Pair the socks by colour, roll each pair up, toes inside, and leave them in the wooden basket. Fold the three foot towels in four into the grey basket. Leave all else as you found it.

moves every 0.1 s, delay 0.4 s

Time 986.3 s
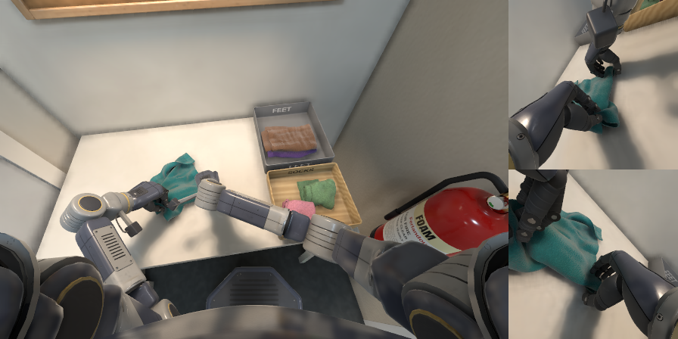C558 R456671330498600503462497592043t515517624i521576625m504576625r487577622l472579609e542622277 L424660313504600505448507415002t517465626i521448626m504446625r487452622l472451609e451631232 E500558

Rt500504500i500496500m500496500r500495500l500495500
Rt500504500m500496500r500495500l500495500
Rt500504500i500497500m500496500r500495500l501495500
Rt500504500i500496500m500496500r500495500l501494500
Rt500504500m500495500r500495500l500495500
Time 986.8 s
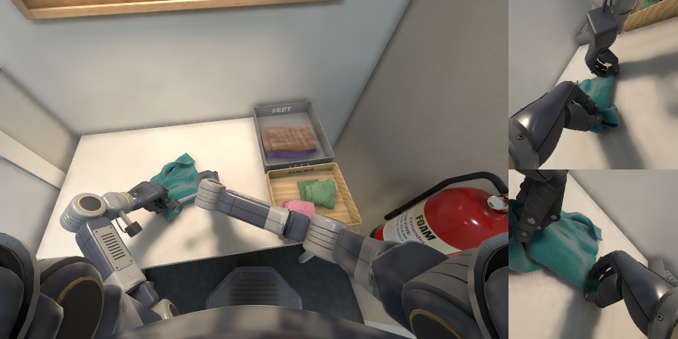C558 R456671330498600503462497592031t515524624i521570625m504570625r487568622l472570609e542622277 L424660313504600505448507415002t517465626i521448626m504446625r487452622l472451609e451631232 E500558

Rt500504500i500496500m500495500r500495500l500495500
Rt500505500i500496500m500495500r500495500l500495500
Rt500505500i500496500m500495500r500495500l500495500
Rt500506500i500495500m500494500r500495500l500495500
Rt500506500i500495500m500494500r500494500l500495500
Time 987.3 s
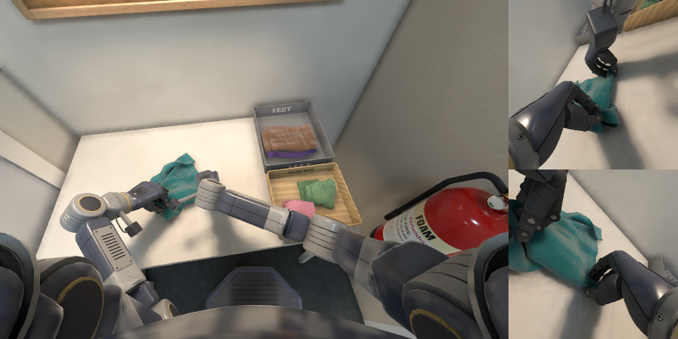C558 R456671330498600503462497592019t515530625i521565625m504564625r487560622l473561609e542622277 L424660313504600505448507415002t517465626i521448626m504446625r487452622l472451609e451631232 E500558

R501501499t500507499i500494500m500494499r500494500l500494500
Rt500504499i500493500m500493499
Ri500492500m500498499
Ri500492499
Rt500513497i500493497m500495498r500501500l500502500
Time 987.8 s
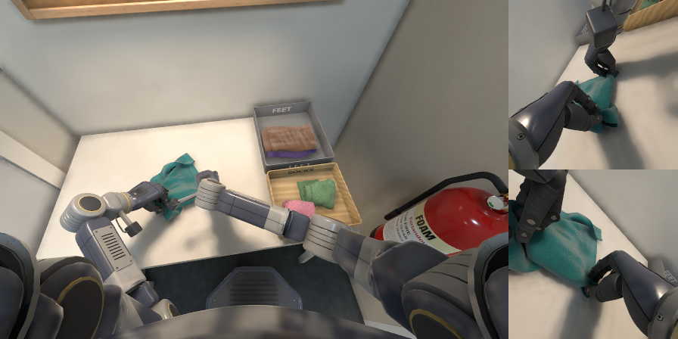C558 R456671330498600503462496592011t515534626i521561626m504559626r487552622l472553609e542622277 L424660313504600505448507415002t517465626i521448626m504446625r487452622l472451609e451631232 E500558

Rt501520494i500491495m501493497
Rt502524492i499489495m501492497
hold
hold
hold
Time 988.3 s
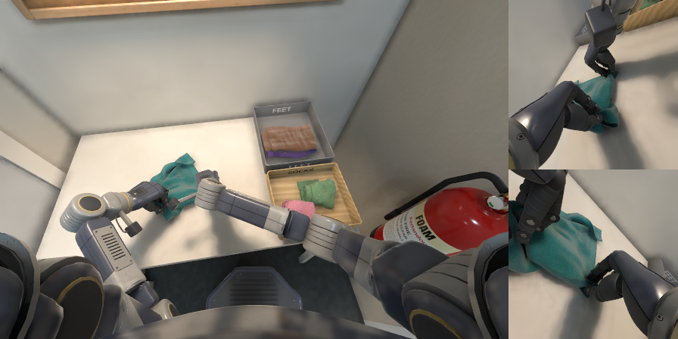C558 R456671330498600503462496592008t515534626i521556627m504557626r487548622l472549609e542622278 L424660313504600505448507415002t517465626i521448626m504446625r487452622l472451609e451631232 E500558

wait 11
R501502499
hold
hold
R502496500501500500500 L500495501501498500500
R502489501502500500500 L498490504502496499500
R502481503502500501500 L497485506503494499500
R502475505503499502500 L497481508503492499500
R501471506504499502500e504497507 L497477510504490498500
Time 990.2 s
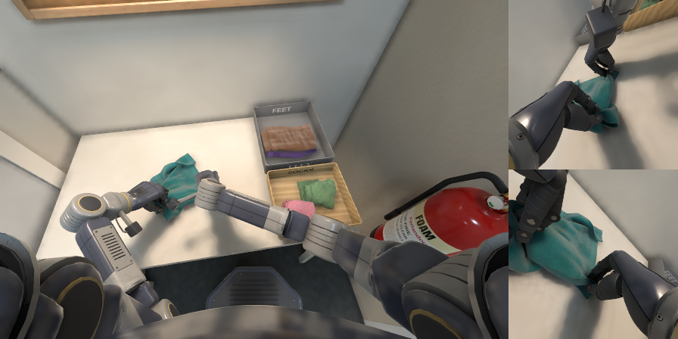C558 R456671330498600503462496592003t515537625i521557626m504555626r487549622l472551609e542622278 L424660313504600506449507415002t517465626i521448626m504446625r487452622l472451609e451631232 E500558

R502470506505499502500 L497475512504490498500
R502470508506499502500 L497474512505492498500
R502471509507499503500 L497474512507493499500
R502471510507499503500 L497473512507494499500
R502471510507499503500 L497472512507494498500t500478492
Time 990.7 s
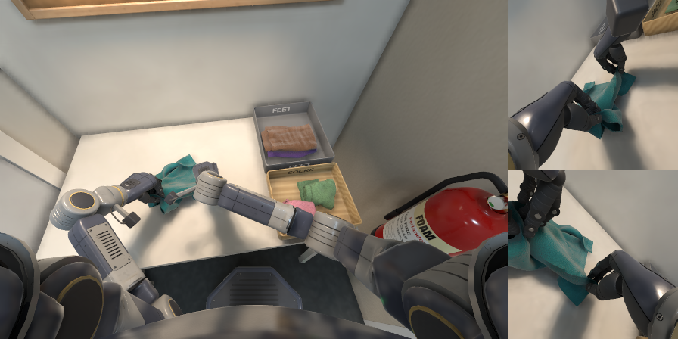C558 R456659333495599509461490591003t515538625i521557626m504555626r487549622l472551609e543622279 L422650318505599512462513409002t517464626i521448626m504446625r487452622l472451609e451631234 E500558

R503471511507499503500 L497473512507494498500
R503472512508499504500 L498473513507494498500
R502472512508499504500 L498472513507494498500
R502472511507499503500 L498471513507494499500
R502472511507499503500e503494509 L498472512507495499500
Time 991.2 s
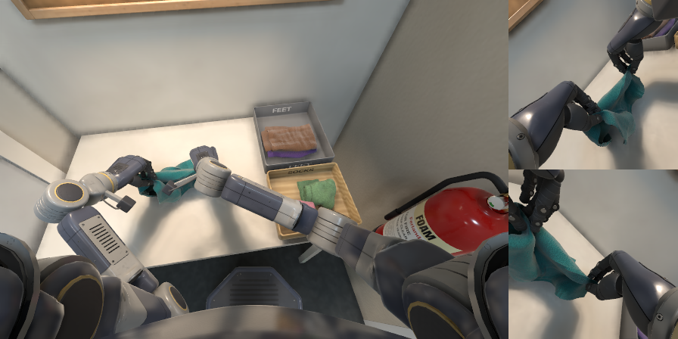C558 R457643339490597521460477588003t515538625i521558626m504555626r487549622l472551609e545621281 L420635325506597525474525407002t517464625i522448626m504446626r487452622l472451609e450632240 E500558

R501472511507499503500 L498472512507496499500
R501472511507499504500 L497472512507497499500
R501472511506499504500 L498473512507497499500
R501472511506499503500 L498473511506497499500
R501472511506498503500 L498472511506497499500
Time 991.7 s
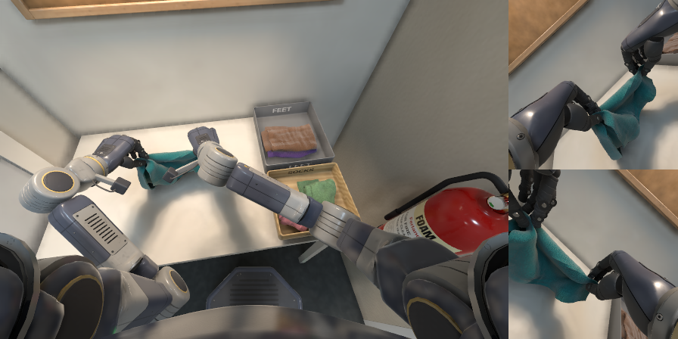C558 R457628347484593534460462583003t515539625i521558626m504555626r487549622l472551609e546619283 L418620334506592538485538409002t516464625i522448626m504445626r487453622l472451609e449632248 E500558

R501472511506498503500 L498472511507497500500
R502473511506499503500 L498472511507497500500
R502474510506499503500 L498473511506497499500
R501477509505499503500 L498476509506498499500
R501481507504499502500 L499481507505498500500
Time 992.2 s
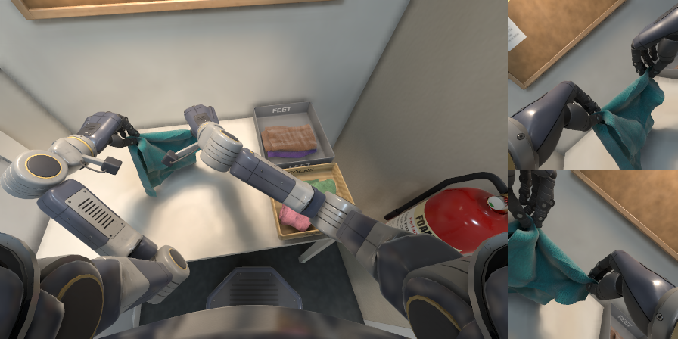C558 R457612354477587544460450577003t516539625i521558626m504556626r487549622l472551609e546616288 L417605341505587549491549413002t516464625i522448626m504445626r487453622l472451609e448630259 E500558

R501486504503499501500 L499486505504498500500
R501492502502500501500 L500492502
L501496499
hold
hold
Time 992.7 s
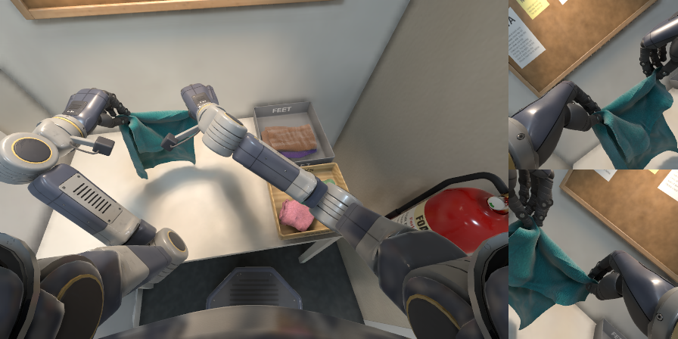C558 R457600359472582551461442572003t516539625i521558626m504556626r487549622l472551609e546613292 L415593347504582558495558418002t516464625i522447626m504445626r487453622l472451609e446627268 E500558

hold
hold
hold
L502500499
hold
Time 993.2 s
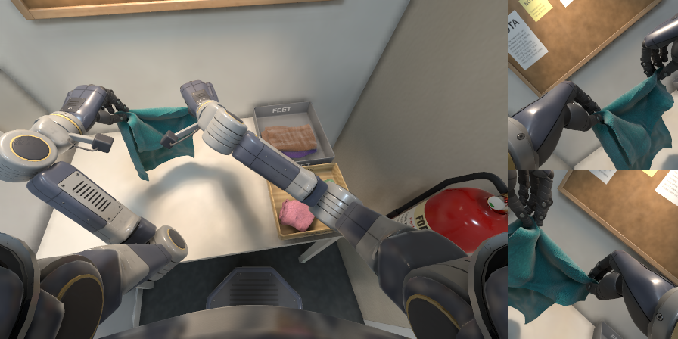C558 R457599360472581552462441571003t516539625i521558626m504556626r487549622l472551609e546612292 L415591347504581559496559419002t516464625i522447626m504445626r487453622l472451609e446626270 E500558

hold
hold
hold
hold
hold
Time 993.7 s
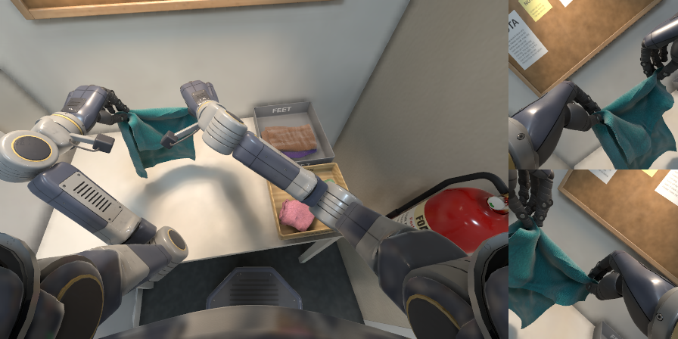C558 R457599360472581552462441571003t516539625i521558626m504556626r487549622l472551609e546612292 L415591347503581559496559419002t516464625i522447626m504445626r487453622l472451609e446627269 E500558

hold
hold
hold
hold
hold
